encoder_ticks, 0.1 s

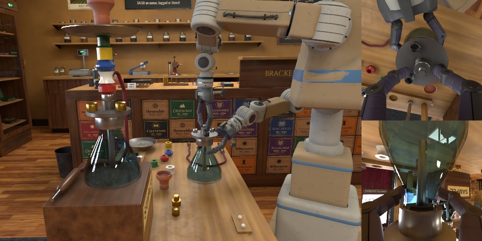R joints 22 0 -55 75 -14 -22 -73, 403 140 120, 44 77 -46, -86 50 0, 49, tips 0 -34 146, 0 32 146. L joints 101 12 -111 90 -71 9 127, 405 143 215, 0 0 -100, -76 65 0, 36, tips 0 27 146, 0 -26 147. Torso joints 506. Base. Camera -4 1048 462, 48 -85 -22, -87 -49 -1
2294,2046,1423,2907,1885,1796,1222,49,0,-34,146,0,32,146,3199,2186,786,3075,1240,2154,3496,36,0,27,146,0,-26,147,506,0,0,2048

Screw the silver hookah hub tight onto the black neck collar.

2294,2045,1422,2902,1885,1796,1221,34,0,-6,137,0,-8,130,3195,2180,763,3069,1262,2154,3614,36,0,27,146,0,-25,147,506,0,0,2048
